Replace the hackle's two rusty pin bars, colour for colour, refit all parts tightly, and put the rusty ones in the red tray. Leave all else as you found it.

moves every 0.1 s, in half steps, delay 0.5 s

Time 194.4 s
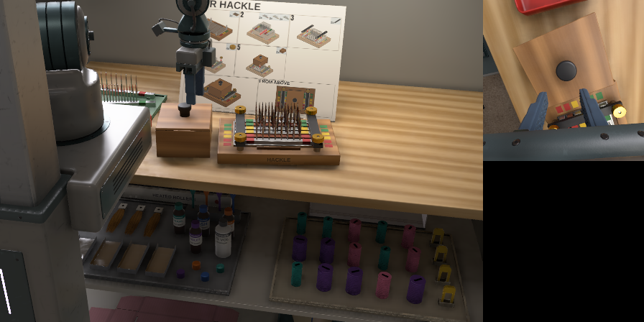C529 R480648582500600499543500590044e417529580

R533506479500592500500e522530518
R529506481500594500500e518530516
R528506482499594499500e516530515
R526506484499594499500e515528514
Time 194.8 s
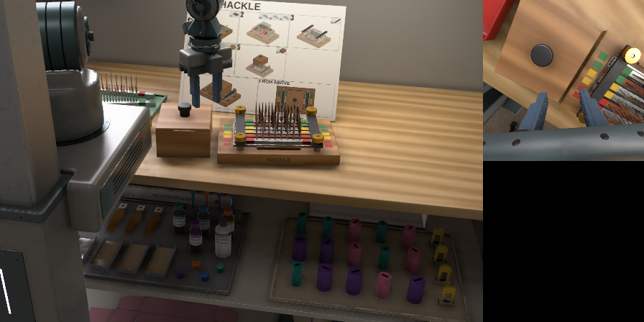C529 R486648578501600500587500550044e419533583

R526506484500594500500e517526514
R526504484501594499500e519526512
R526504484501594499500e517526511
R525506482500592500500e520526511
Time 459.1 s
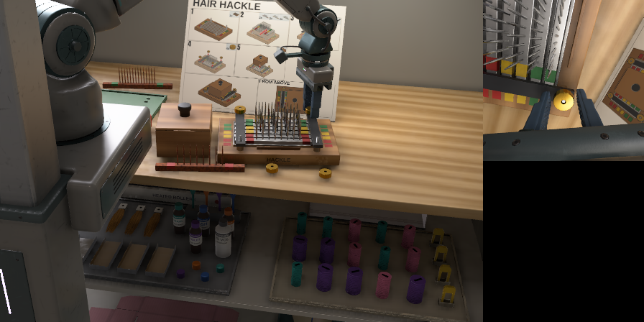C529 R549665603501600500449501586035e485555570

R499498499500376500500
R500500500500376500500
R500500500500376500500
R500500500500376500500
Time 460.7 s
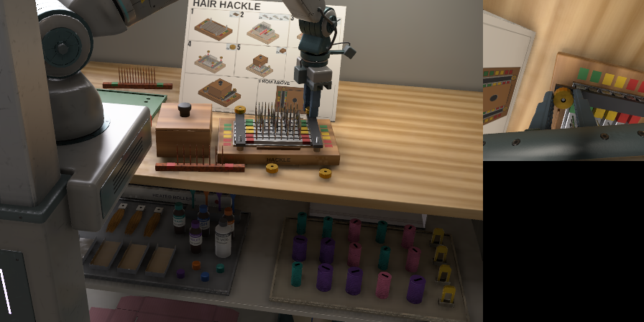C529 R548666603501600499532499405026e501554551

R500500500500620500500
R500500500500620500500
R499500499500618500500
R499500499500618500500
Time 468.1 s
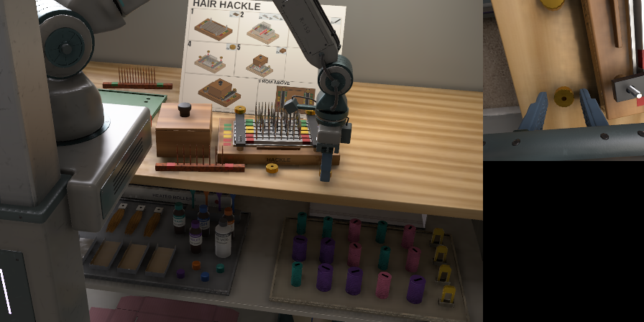C529 R552678549501600499516501599044e498549551

hold
hold
hold
hold
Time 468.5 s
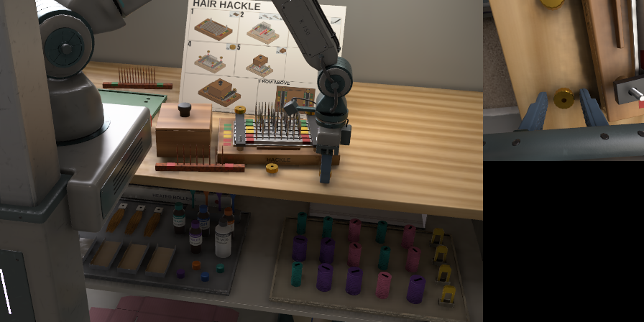C529 R552678549501600499516501599026e498549551

hold
hold
hold
R500500503
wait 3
R500488500500492500500
R500478500500478500500
R500468500500452500500
R500466500500426500500
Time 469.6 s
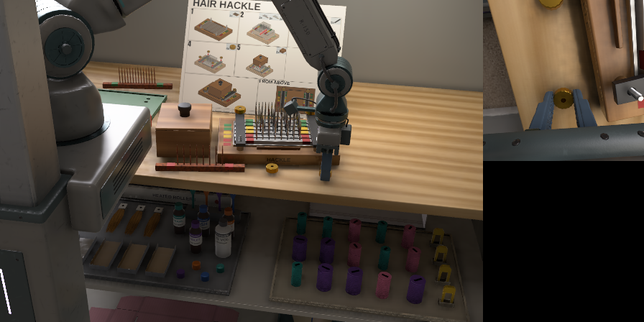C529 R552678549501600499516501599026e498549551

R500464503500412500500
R499466504500410500500
R497470506500410500500
R499472507500410500500
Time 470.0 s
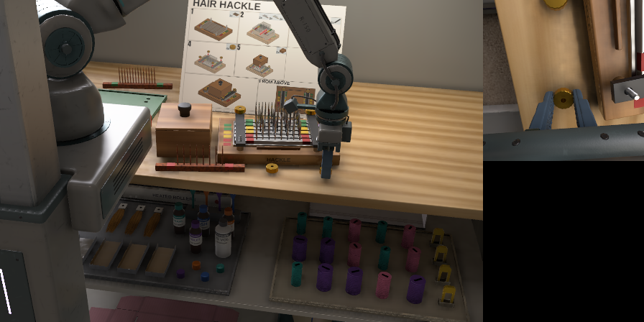C529 R552675549501600499505501600026e498546549

R500474511500408500500
R499476513500408500500
R498478514500410500500
R496480516500410500500
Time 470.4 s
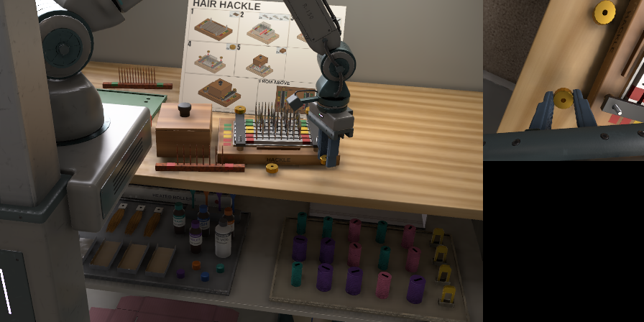C529 R552669550501600499453501588026e498540544

R496482519500410500500
R498484520501410499500
R498486523501410499500
R495488523500408500500
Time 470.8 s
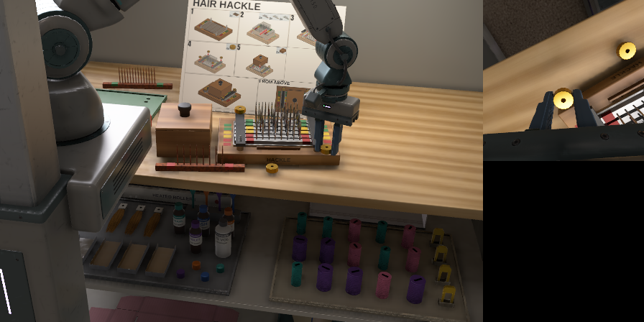C529 R551663552500600500405500532026e498535536

R495492526499408499500e504500490
R495494528500410500500e505504491
R494496530500410500500
R495496528500412500500
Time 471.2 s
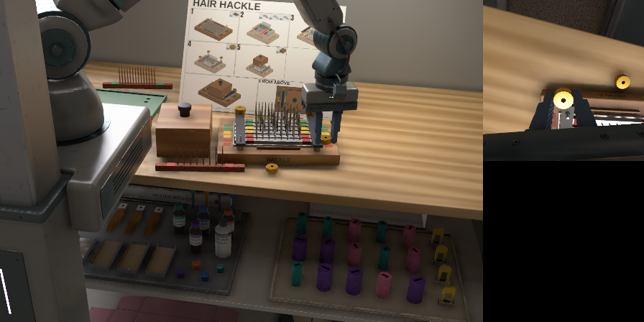C529 R551660555500600500403500475026e499534532

R497498527501424499500
R498500523500442500500
R498500511500468500500
R499500504500488500500
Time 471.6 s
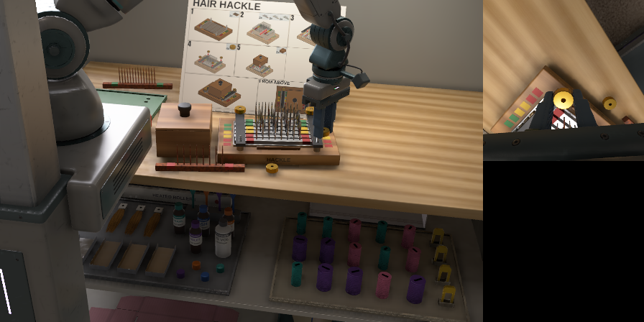C529 R550658562500600499446500416026e501534529

hold
hold
R497510497
R493520493
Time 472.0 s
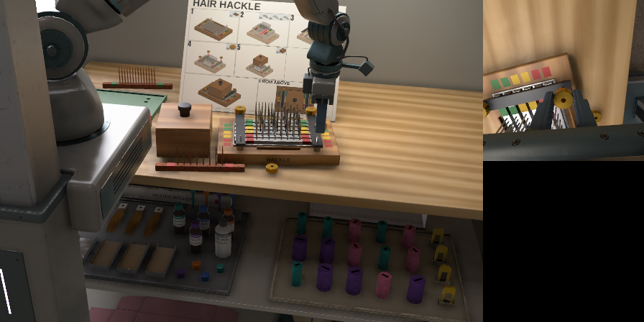C529 R549658567500600499493499400026e502536527

R494526495
R499526499
R500522500
R500516500
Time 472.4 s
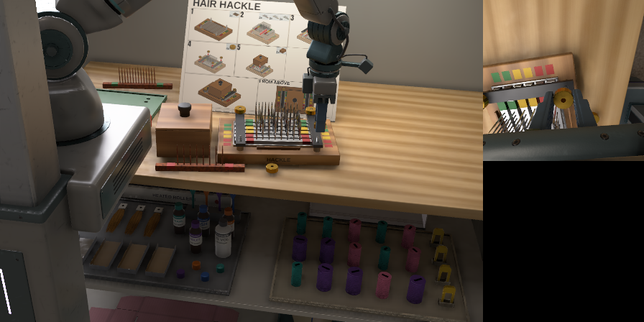C529 R549658567501600500495500400026e502536527

R500508500
hold
hold
R499502499500550500500
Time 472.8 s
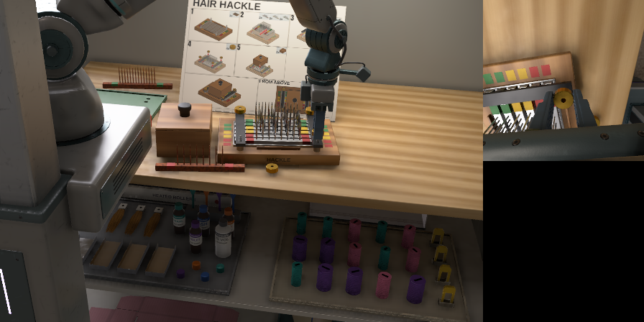C529 R548663566500600500495500400026e504539528

R497504500500600500500
R497504500500622500500
R497504500500624500500
R497504500500626500500
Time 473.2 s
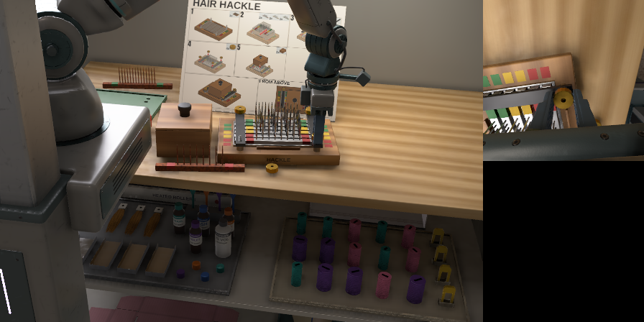C529 R548664566500600499495499400026e504540528

R496504499501626501500
R496504499501626501500
R496504499500626500500
R496504499499626501500
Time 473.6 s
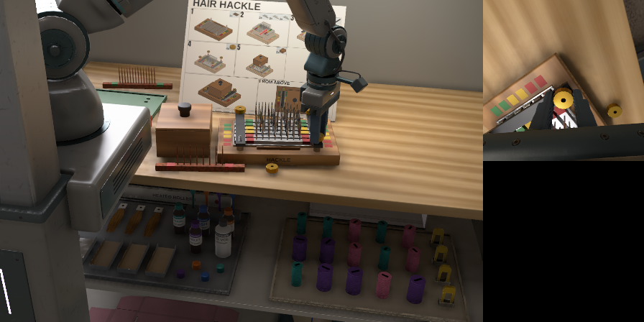C529 R548664566501600499434500425026e500538536

R496504499500626503500
R494504497500626503500
R493504499500626503500
R493506499500626503500e475516550
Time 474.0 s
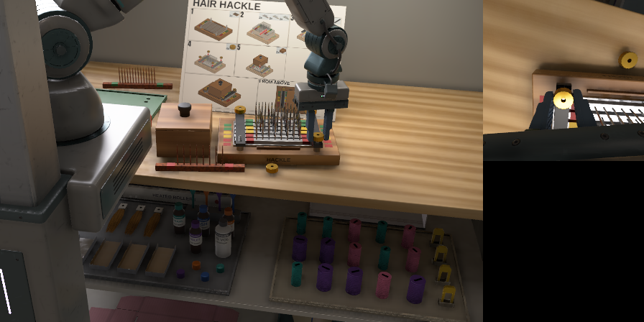C529 R548664566501600500400501494026e497538542

R493506499501626501500
R493506499501624501500
R493506499500624503500
R493506499500626503500
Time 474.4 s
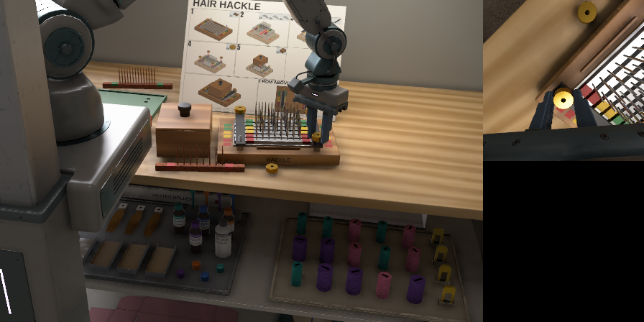C529 R549664566501600499442501582026e491539553

R494506500501626501500
R494506500501626501500
R494506500501626501500
R494506500501626501500
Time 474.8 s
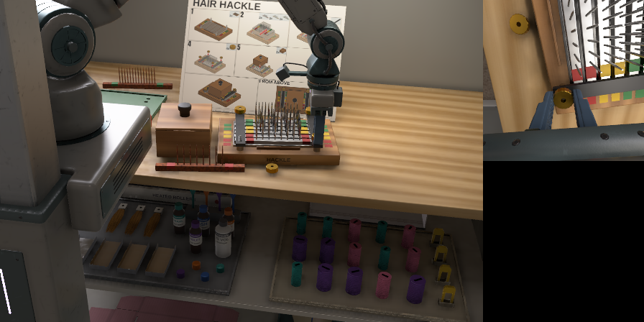C529 R549664566502600499517500599026e487542560

R494506500501626501500
R494506500501626501500
R494506500501618501500
R494506500500576503500e487524520
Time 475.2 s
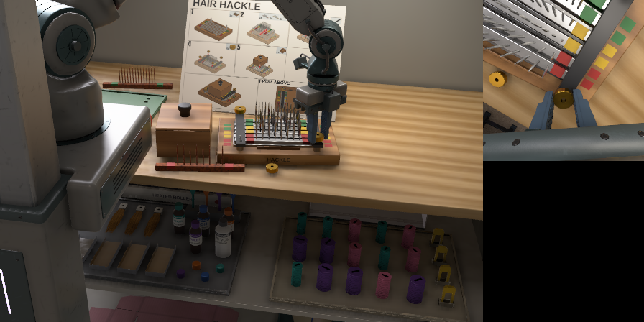C529 R549664566501600499593499538026e482547569

R494506500499530501500
hold
hold
R494506500500500503510
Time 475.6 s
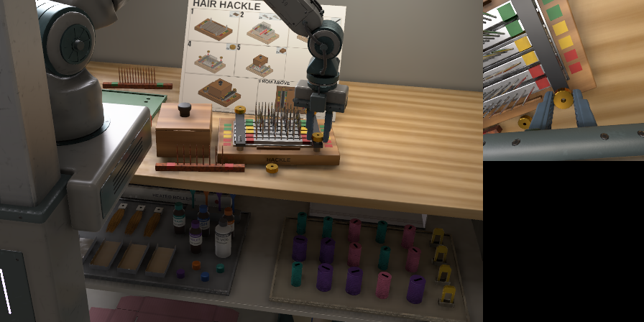C529 R549664566501600500587499451026e478552575

hold
hold
hold
R500500500500492500500
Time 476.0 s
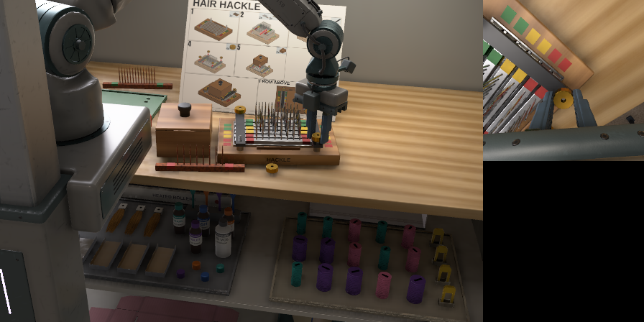C529 R549664566502600499574498433026e477554576

R500500500500450500500
R500500500500404500500
R500498500500380500500
R500498500500376500500
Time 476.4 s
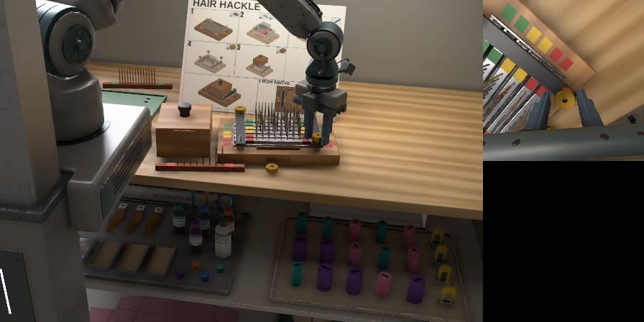C529 R548665566500600500574499433036e477554576

R500498500500376500500
R500500500500376500500
R500500500500376500500
R500500500500376500500
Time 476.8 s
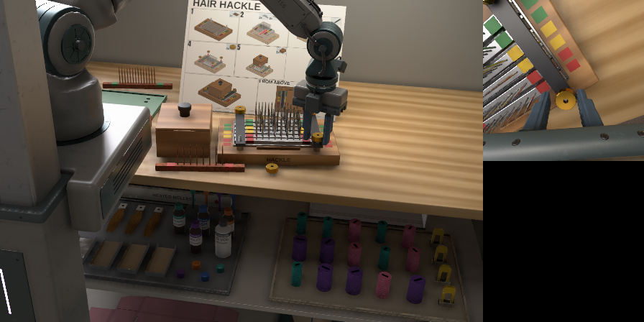C529 R548665566500600499592499462036e479552574

R500500500500376500500e520482467
R500498500500376500500
R500498500500376500500
R501500499500376500500
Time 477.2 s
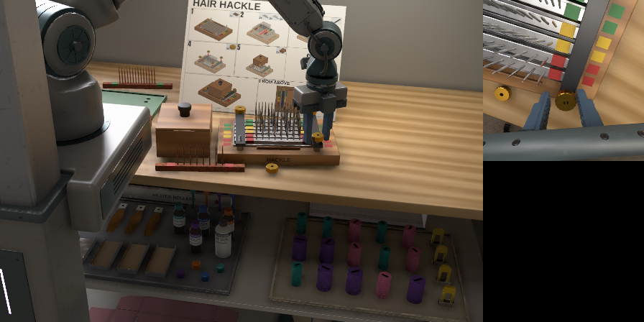C529 R548665566501600499581500558036e484545566

R500500500500376500500
R500500500500376500500
R500498500500376500500
R500498500500378500500
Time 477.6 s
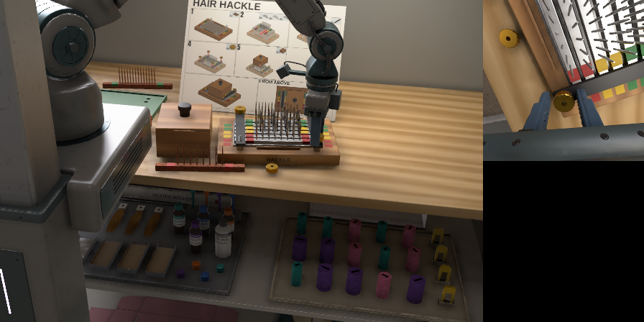C529 R548665566501600499505501600036e489541558

R500500500500378500500
R500500500500376500500
R500500500500376500500
R500500500500376500500e519502465
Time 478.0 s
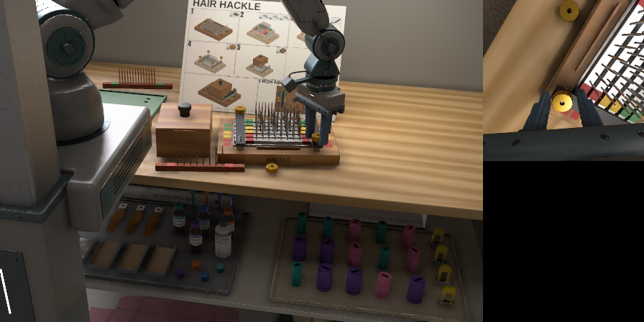C529 R548665566501600499433501574036e492539551

R500500500500376500500
R500500500500376500500
R501500499500378500500
R501500499500386500500
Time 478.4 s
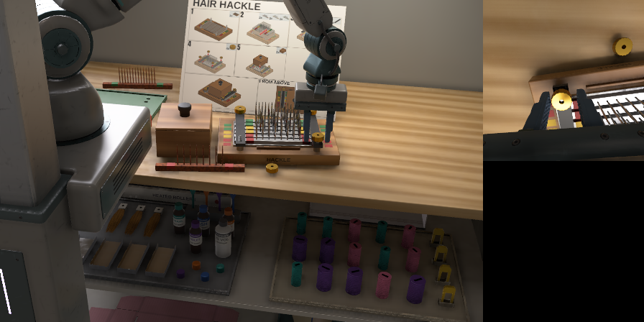C529 R548665566501600500400501493036e497538542

R500498500501426499500
R500500500501472499464
R499500501500496500500
hold
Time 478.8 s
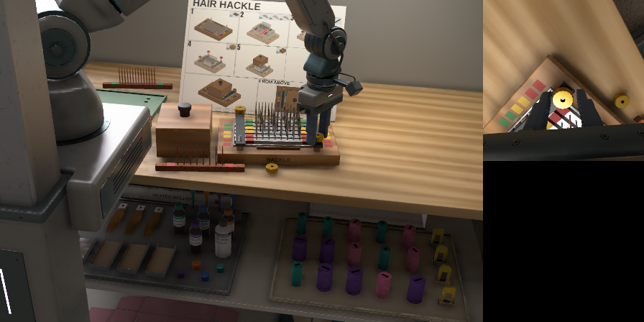C529 R548665566500600499443500418036e501539534

hold
R500500500500508500500
R500500500500550500500
R500500500500596500500
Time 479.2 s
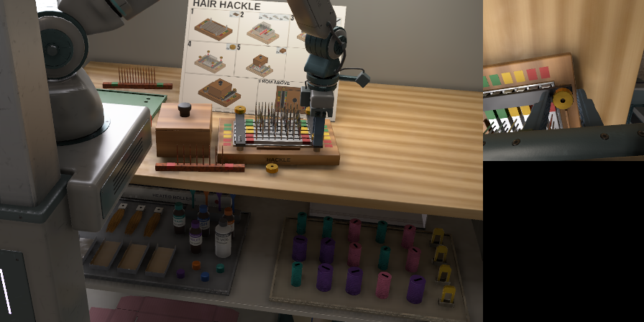C529 R548665566501600500495500400036e504540528

R500500500500620500500
R499500499500624500500
R499500499500624500500
R499500499501624501500
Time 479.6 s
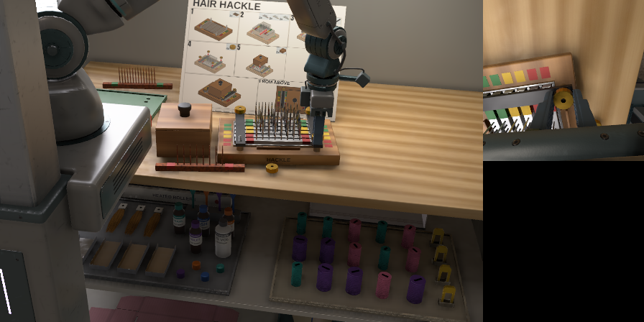C529 R548665566501600500490500401026e504539530

R497500500501624501500
R497500500500624500500
R497500500499624501500
R496500499500624503500
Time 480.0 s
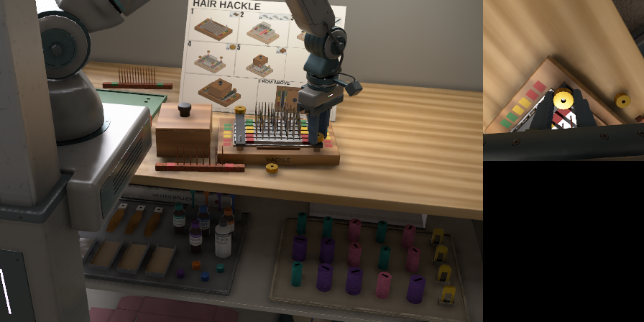C529 R548665566501600499418500442026e499538539

R496500499501624501500
R496500499501624501500e475512548
R496500499500624503500
R496500499500624503500
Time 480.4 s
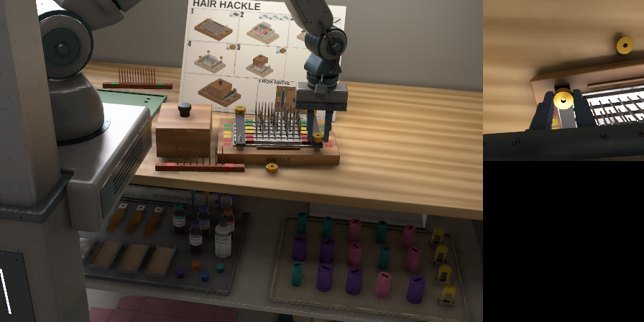C529 R549665566501600499404501528026e495538547

R496500499501624501500
R496500499501624501500
R497500500501624501500
R496500502501624501500
